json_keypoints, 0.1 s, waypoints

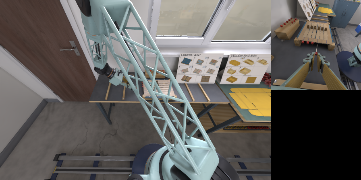R 628 227 52, -1 -71 -70, -100 1 0, 11. Base. Head 0 50. Camera 57 210 707, 64 0 -77, 0 -100 0
{"arm": {"points": [629.2, 312.9, 135.7, 643.5, 227.2, 51.6, 612.9, 227.5, 51.6]}, "base": [0.0, 0.0, 0.000], "head": [0.000, 0.877]}

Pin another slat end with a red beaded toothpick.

{"arm": {"points": [628.8, 310.9, 133.3, 638.0, 226.3, 48.1, 618.0, 226.5, 48.1]}, "base": [0.1, 0.1, 0.000], "head": [0.009, 0.877]}
